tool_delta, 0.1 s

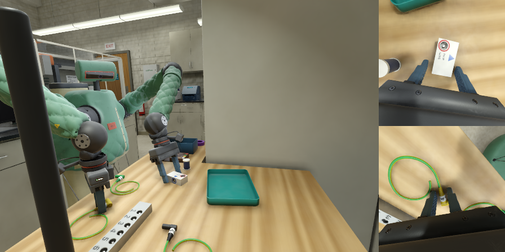R -274 328 494, 0 100 0, -59 0 81, 24. L -79 325 663, 26 94 -21, -62 0 -79, 62. Camera 340, -1 20 98, 100 4 0

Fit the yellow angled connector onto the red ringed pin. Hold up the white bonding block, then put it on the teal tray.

R500500501500500500501 L500500500500500500500
